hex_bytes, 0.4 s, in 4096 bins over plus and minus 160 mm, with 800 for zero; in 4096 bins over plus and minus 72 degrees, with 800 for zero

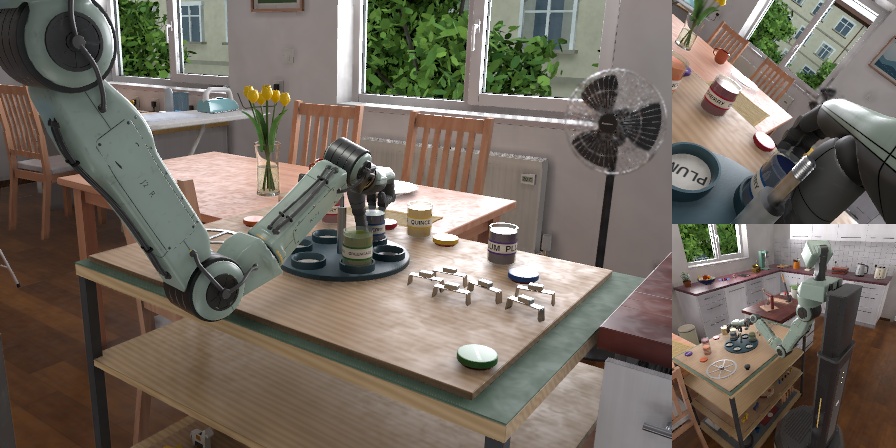R 78 374 1376, 15 91 39, 33 -42 85, 73, tips 20 10 149, 31 102 150, 8 102 150, -13 49 75. Base. Camera 457, 0 27 96, 100 -1 0

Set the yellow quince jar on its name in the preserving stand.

76A99056F8317F782460E8008008008008008008008008008017FD81E800800800
